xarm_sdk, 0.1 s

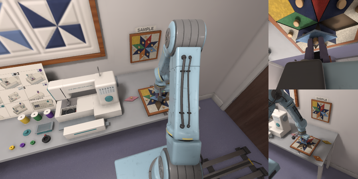R 485 -127 67, 0 0 -100, -14 -99 0, 13. Camera 16 163 717, 65 -18 -74, -27 -96 0
arm.set_servo_cartesian([484.7, -127.0, 67.5, -179.7, 0.1, -8.1])
arm.set_gripper_position(150)

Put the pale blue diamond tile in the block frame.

arm.set_servo_cartesian([485.2, -173.8, 63.5, -179.7, 0.1, -13.6])
arm.set_gripper_position(117)
